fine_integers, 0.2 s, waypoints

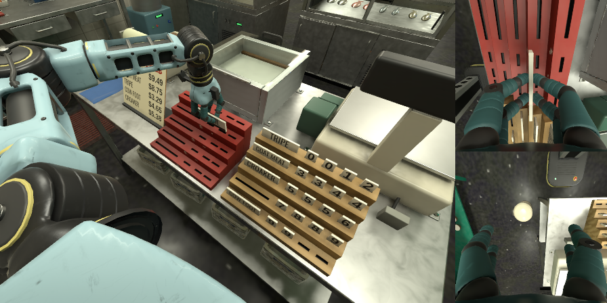R 375 -425 340, 0 0 -100, 0 100 0, 112, tips 19 -66 131, 19 66 131, -19 66 131, -19 -66 131. L 463 403 181, 15 1 -99, 99 1 15, 0, tips 19 7 130, 19 -9 131, -19 -9 131, -19 8 131. Base. Head 39 50. Camera 112 49 599, 50 40 -77, 63 -78 0
37521,-42461,34002,-1,-31402,-24,11170,1858,-6584,13116,1857,6569,13121,-1857,6569,13121,-1857,-6569,13122,46254,40295,18148,21442,21580,1713,33,1855,739,13042,1857,-914,13090,-1857,-894,13056,-1857,760,13069,0,0,0,6801,8741

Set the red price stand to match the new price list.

37532,-42469,33996,-1,-31405,-17,11170,1858,-6583,13117,1857,6567,13123,-1857,6567,13123,-1857,-6567,13123,49047,47373,19446,21127,21068,2142,0,1855,-392,12537,1857,957,12142,-1857,965,12140,-1857,-970,12151,11,-58,-4,6793,8739
